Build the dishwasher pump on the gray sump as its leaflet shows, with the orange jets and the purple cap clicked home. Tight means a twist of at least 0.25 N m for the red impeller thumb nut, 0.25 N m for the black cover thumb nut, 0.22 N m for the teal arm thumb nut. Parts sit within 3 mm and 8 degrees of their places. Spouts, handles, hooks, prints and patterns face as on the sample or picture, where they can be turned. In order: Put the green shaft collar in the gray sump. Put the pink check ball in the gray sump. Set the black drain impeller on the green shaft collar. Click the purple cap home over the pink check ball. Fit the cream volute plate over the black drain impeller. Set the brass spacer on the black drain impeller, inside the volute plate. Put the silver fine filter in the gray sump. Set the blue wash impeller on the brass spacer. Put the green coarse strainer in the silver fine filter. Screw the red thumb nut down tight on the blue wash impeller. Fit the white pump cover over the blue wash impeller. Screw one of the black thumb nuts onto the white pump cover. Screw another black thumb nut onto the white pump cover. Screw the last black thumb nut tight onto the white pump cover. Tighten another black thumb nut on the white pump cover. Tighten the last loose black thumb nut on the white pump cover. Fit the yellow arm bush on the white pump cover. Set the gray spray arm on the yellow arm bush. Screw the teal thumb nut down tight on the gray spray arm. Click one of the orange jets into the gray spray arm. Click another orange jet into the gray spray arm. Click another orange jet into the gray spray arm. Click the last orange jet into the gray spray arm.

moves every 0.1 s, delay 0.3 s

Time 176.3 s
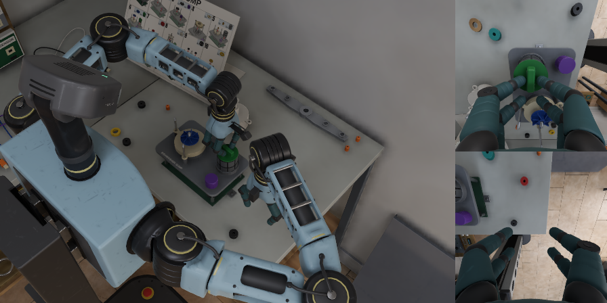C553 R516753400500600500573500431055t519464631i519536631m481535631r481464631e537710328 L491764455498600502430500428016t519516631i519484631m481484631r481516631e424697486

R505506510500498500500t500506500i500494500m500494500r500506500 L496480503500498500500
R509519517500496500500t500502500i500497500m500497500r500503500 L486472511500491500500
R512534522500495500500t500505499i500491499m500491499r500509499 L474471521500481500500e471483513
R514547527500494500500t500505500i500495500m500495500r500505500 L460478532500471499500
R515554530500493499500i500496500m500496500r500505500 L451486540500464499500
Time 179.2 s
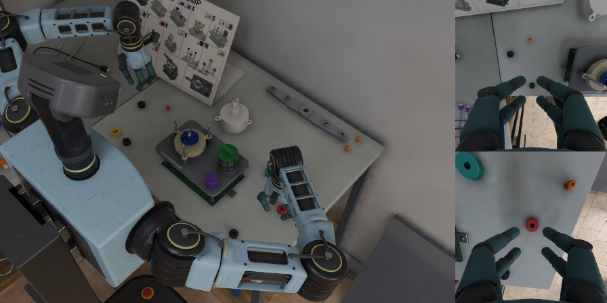C553 R530794422500600500583500445034t519475631i519525631m481525631r481475631e538725347 L432753505500600500573500431016t519516631i519484631m481484631r481516631e356700492

R500513498
hold
hold
hold
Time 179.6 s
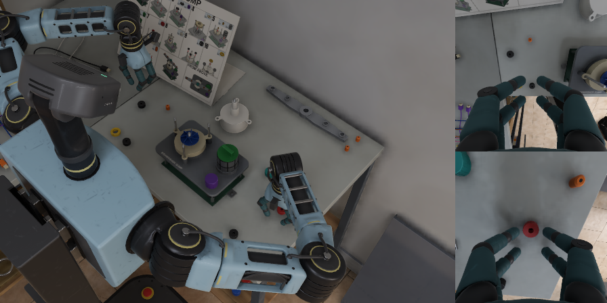C553 R530800421500600500583500445034t519475631i519525631m481525631r481475631e537727347 L432753505500600500573500431016t519516631i519484631m481484631r481516631e356700492

Rt500506499i500495500m500495500r500509500
Rt500506500
Ri500495500m500495500r500504500
Rt500505500i500495500m500495500r500504500
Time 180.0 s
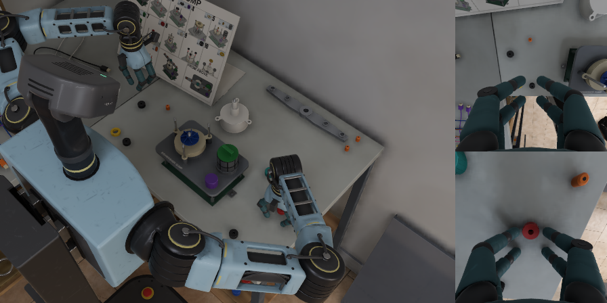C553 R530800421500600500583500445032t519476631i519525631m481524631r481476631e537727347 L432753505500600500573500431016t519516631i519484631m481484631r481516631e356700492

Ri500495500m500495500
Rt500502500i500499500m500499500r500501500
Rt500504498i500494498m500495498r500505498
Rt500507497i500489496m500492496r500509496
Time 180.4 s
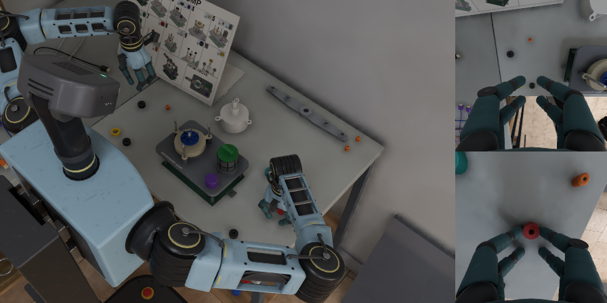C553 R530800421500600500583500445022t519481631i519520631m481518631r481483631e537727347 L432753505500600500573500431016t519516631i519484631m481484631r481516631e356700492

Rm500492497r500508497
Rt500507498m500494498r500506498
hold
hold
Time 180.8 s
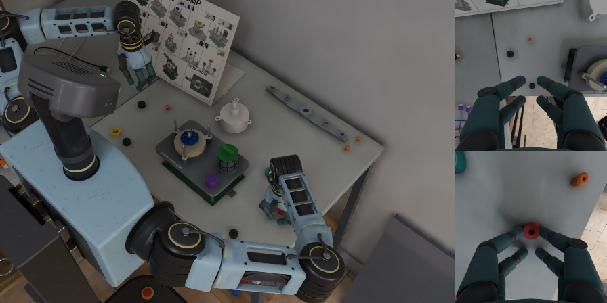C553 R530800421500600500583500445020t519482630i519519631m481512628r481490628e537727347 L432753505500600500573500431016t519516631i519484631m481484631r481516631e356700492

R498491500
R496480501
R490465505501498500500
R483454510500497500500
R476446514500496500500
